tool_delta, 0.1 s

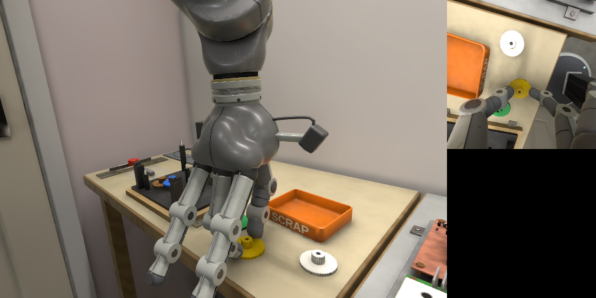R 15 202 316, 0 100 0, -59 0 -81, 29, tips 0 -27 176, 30 124 158, 0 25 178, -30 125 157. Camera 1028, -2 25 97, 100 7 0

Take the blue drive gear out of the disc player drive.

R499499487500500500499t500500500i500500500m500500500r500500500
